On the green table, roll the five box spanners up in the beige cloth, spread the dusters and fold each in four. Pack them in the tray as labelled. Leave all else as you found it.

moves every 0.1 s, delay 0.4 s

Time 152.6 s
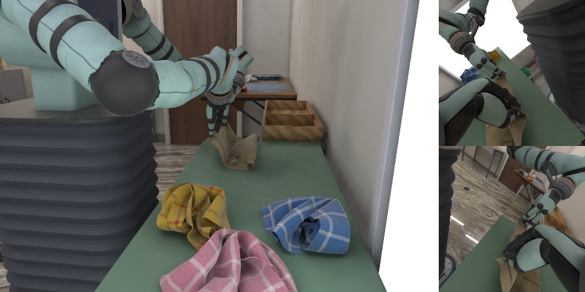C517 R495552459477597504524502597000t513539602i518546605m504546605e465509371 L501552493477597504512499599000t512462602i518454604m503454604e464518563

L505497499
hold
hold
R499498499
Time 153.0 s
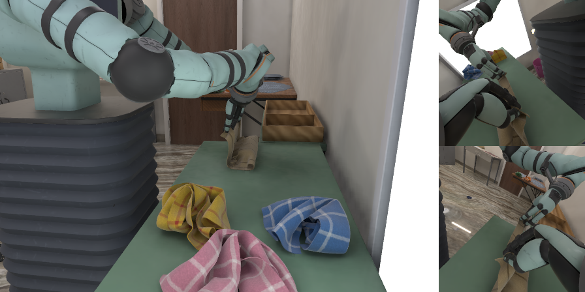C517 R503550458466594505523503597000t513539602i518546605m504546605e470506375 L510550492466594505512499599000t512462602i518454604m503454604e473514558

hold
hold
hold
hold
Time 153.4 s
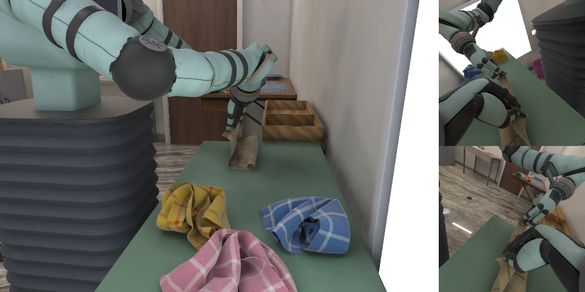C517 R503549458466594505523503597000t513539602i518546605m504546605e470506375 L510550492466594505512499599000t512462602i518454604m503454604e473514557

hold
R508500498500503504500 L506499498502497504500
R516501498499506507500 L515501497504495508500
R519502497498507508500 L519501496505494510500
R520502497498507508500 L518502496505494510500
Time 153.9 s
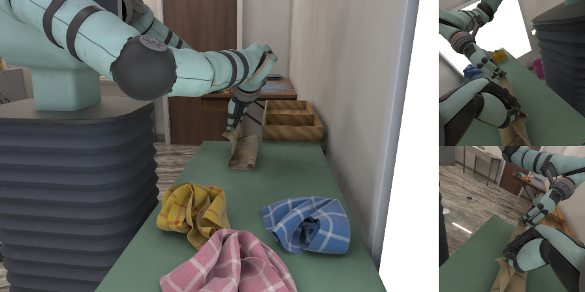C517 R503549458466594505523503597000t513539602i518546605m504546605e470506375 L510550492466594505512499599000t512462602i518454604m503454604e473514557

R517504497499505507500 L515504497503496508500
R515507497500502505500 L514506497502498505500
R514508497501500505500 L514507497501500504500
R513507497501500505500 L513507497501500504500
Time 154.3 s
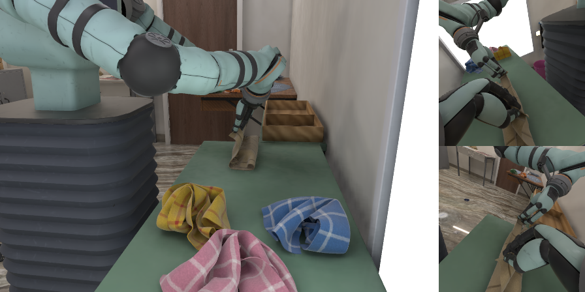C517 R510550457457590507531508595000t512539602i518546605m504546605e473504381 L516550491454588508505494600000t511462602i518455604m503454604e481510551

R512508498500501503500 L512508498501500503500
R510509498500500502500 L510508499501500502500
R509509498500500502500 L509508498501500502500
R507507498 L507507498
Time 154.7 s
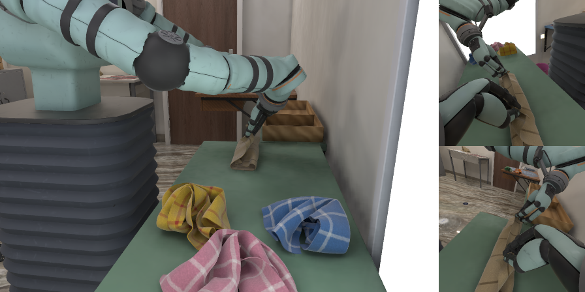C517 R518554456447585509532511594000t512539602i518545605m504546605e476503389 L523554490444582509504492600000t511462602i518455604m503454604e487508541

R503504498500500500500 L503504499
L500500499500500500500
hold
hold
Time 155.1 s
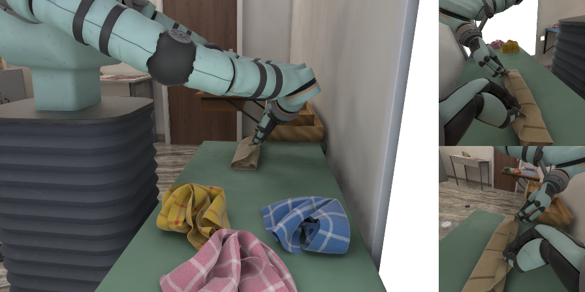C517 R522558456445583509532511594000t512539602i518545605m504545605e477502399 L528558489441580509504492600000t511462602i518455604m503454604e491506532

hold
hold
R498498499
R497497499 L498498500
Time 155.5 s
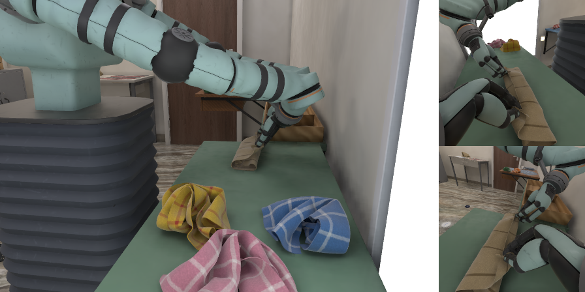C517 R523559455445583509532511594000t512539602i518545605m504545605e478502400 L528559489441580509504492600000t511462602i518455604m503454604e491506531

hold
hold
hold
R500501499499500498500 L500501499500500498500
R502504499499500496500 L502504499500500497500
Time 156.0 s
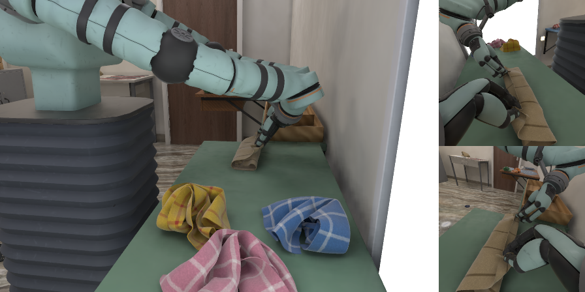C517 R523559455445583509532511594000t512539602i518545605m504545605e477502399 L528559489441580509504492600000t511462602i518455604m503454604e491506531

R502505499499500496500 L503504499500500497500
R502504499499500496500 L503504498500500497500
R501502499 L501502498500500498500
hold
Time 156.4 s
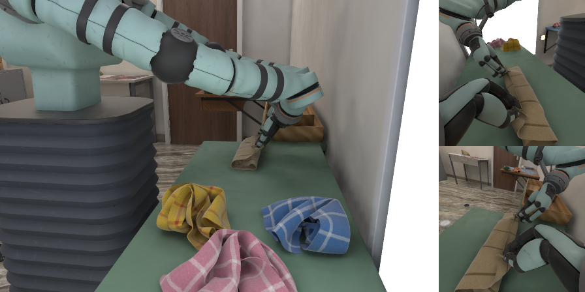C517 R523560455447584508532511594000t512539602i518545605m504545605e477502399 L529560489443581509504492600000t511462602i518455604m503454604e491506531

R498498500500501499500
hold
hold
Lt505477487i498518491
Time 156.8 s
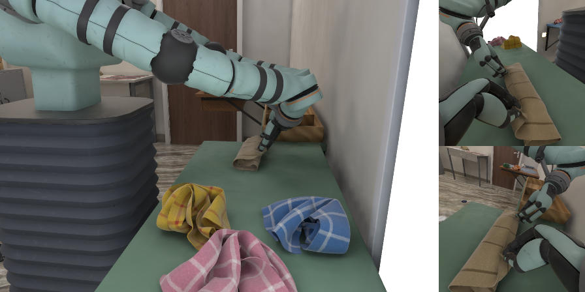C517 R525562455450586507533511594000t512539602i518545605m504545605e477503400 L530562488445583509504492600000t511462602i518455604m503454604e491506529

Rt503514493i498487494m499495497 Lt504485493i498512495m501504498
Rt501497500i499501498m499505499 Lt502502500i499498499m501495500
Rt501484502i501511500m500511500 Lt502515503i500489501m501489501
Rt502481503i502512501m500512501 Lt502518503i501488501m501489501
Rt501483502i501510501 Lt501515502i501490501m500492501
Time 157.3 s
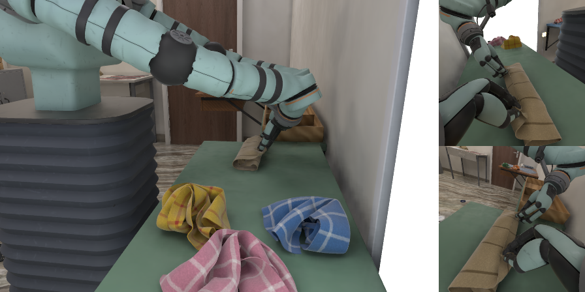C517 R525562455451587508533511594000t512539602i518546605m504545605e477503399 L530562488445583509504492600000t511462602i518454604m503454604e491506529

Rt500493501i500504500m500503500 Lt500506500i500496500m500497500
Rt500499500 Lt500501500
Ri500499500 Li500501500
hold
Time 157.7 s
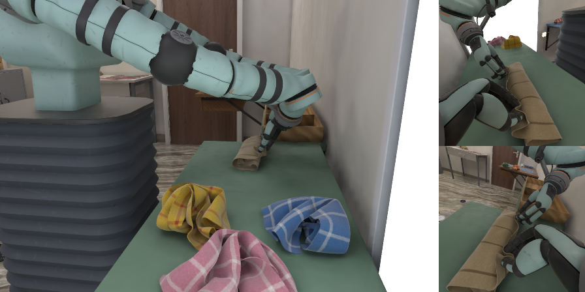C517 R525562455451587508533511594023t513522604i518558605m503557605e477503399 L530562488445583509504492600022t513478604i518443605m504443605e491506529

Ri500501500
Rt500505499i500498499m500499500
Rt500510498i500495499m500498500
Rt501512497i500493498m500496499
hold
Rt500502500i500498500
